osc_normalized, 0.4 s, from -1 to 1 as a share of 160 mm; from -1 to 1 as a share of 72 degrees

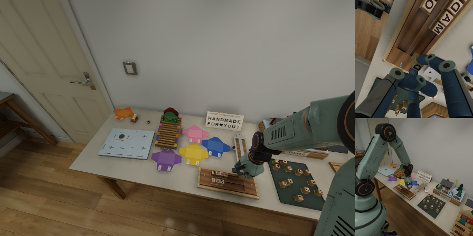R 373 -32 95, -3 -2 -100, 100 4 -3, 26, tips 0 29 102, 15 8 148, -15 8 148. Base. Head 11 44. Camera 52 226 737, 70 14 -70, 19 -98 0

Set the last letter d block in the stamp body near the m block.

[0.013, 0.110, -0.153, 0.001, -0.001, 0.011, 0.85, 0.000, 0.000, 0.000, 0.000, 0.000, 0.000, 0.000, 0.000, 0.000, 0.000, 0.000, 0.000, 0.000, 0.000]
